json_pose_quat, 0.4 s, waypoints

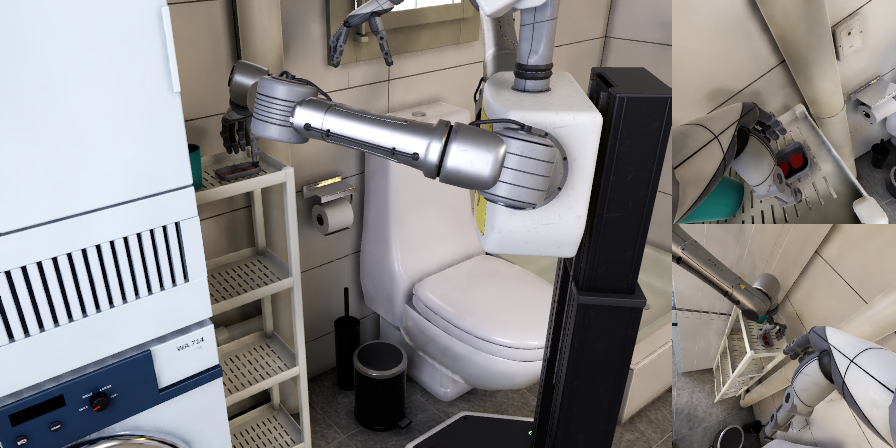R 396 -285 1252, 0 0 -100, 100 0 0, 104, tips 9 -10 133, 25 112 135, 7 113 135, -11 113 131. L 679 -249 1033, -6 -6 -100, -69 72 0, 84, tips 11 -1 134, 25 -101 135, 6 -101 135, -11 -102 131. Camera 203 1113 1534, 17 -88 -44, -98 -17 -3
{"right": {"position": [0.396, -0.285, 1.252], "rotation": [0.001, -0.707, -0.707, -0.001], "gripper": 0.104, "thumb": [0.009, -0.010, 0.133], "index": [0.025, 0.112, 0.135], "middle": [0.007, 0.113, 0.135], "ring": [-0.011, 0.113, 0.131]}, "left": {"position": [0.679, -0.249, 1.033], "rotation": [0.040, 0.373, -0.927, 0.017], "gripper": 0.084, "thumb": [0.011, -0.001, 0.134], "index": [0.025, -0.101, 0.135], "middle": [0.006, -0.101, 0.135], "ring": [-0.011, -0.102, 0.131]}}

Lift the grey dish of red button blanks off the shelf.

{"right": {"position": [0.396, -0.284, 1.252]}, "left": {"position": [0.680, -0.249, 1.033], "gripper": 0.076, "thumb": [0.010, -0.001, 0.134], "index": [0.025, -0.101, 0.136], "middle": [0.007, -0.084, 0.134], "ring": [-0.011, -0.101, 0.131]}}
